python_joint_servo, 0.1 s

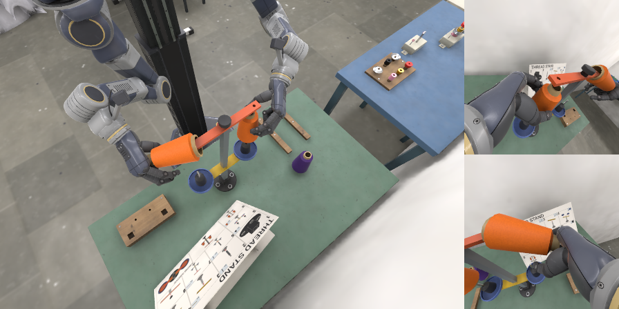R joints 106 -10 -64 136 35 -96 17, 390 -238 349, 35 61 -71, 86 -52 -2, 32, tips 15 23 124, 24 70 126, 6 71 125, -10 40 66, -21 39 60. L joints 75 32 -94 115 69 -49 37, 412 3 345, -16 -87 -46, -98 18 1, 47, tips 15 -16 124, 24 -77 126, 7 -78 125, -10 -43 56, -22 -42 51. Torso joints 690. Base. Camera 657 -239 900, -33 23 -92, 61 79 -1
right.servo_j([1.851, -0.181, -1.113, 2.377, 0.608, -1.671, 0.298])
right.gripper.move(0.032)
right.move_thumb(0.015, 0.023, 0.124)
right.move_index(0.024, 0.070, 0.126)
right.move_middle(0.006, 0.071, 0.125)
right.move_ring(-0.010, 0.040, 0.066)
right.move_little(-0.021, 0.039, 0.060)
left.servo_j([1.302, 0.560, -1.638, 2.002, 1.210, -0.853, 0.641])
left.gripper.move(0.047)
left.move_thumb(0.015, -0.016, 0.124)
left.move_index(0.024, -0.077, 0.126)
left.move_middle(0.007, -0.078, 0.125)
left.move_ring(-0.010, -0.043, 0.056)
left.move_little(-0.022, -0.042, 0.051)
torso.move(0.690)
base.move(0.000, 0.000, 0.000)

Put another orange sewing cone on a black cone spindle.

right.servo_j([1.842, -0.188, -1.115, 2.382, 0.594, -1.671, 0.289])
left.servo_j([1.321, 0.545, -1.669, 1.994, 1.201, -0.840, 0.624])
left.gripper.move(0.032)
left.move_thumb(0.018, -0.055, 0.111)
left.move_index(0.022, -0.058, 0.122)
left.move_middle(0.006, -0.056, 0.118)
